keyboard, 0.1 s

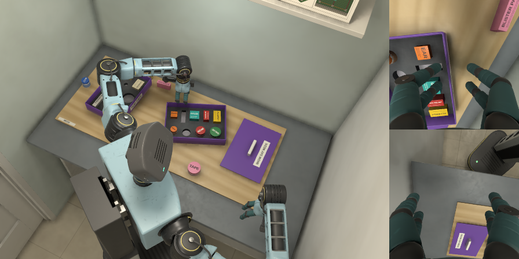R 287 1355 444, 0 100 0, -96 0 27, 112, tips 19 -66 131, 19 66 131, -19 66 131, -19 -66 131. L -5 1456 1048, 0 100 2, 14 -2 99, 41, tips 19 29 131, 19 -29 131, -19 -29 131, -19 29 131. Base. Camera 1555, 3 86 51, 100 -3 0

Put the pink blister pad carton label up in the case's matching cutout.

L> a14 f2 w17 e2 x8 thumb 0 -1 0 middle 0 1 0 ring 0 -1 0
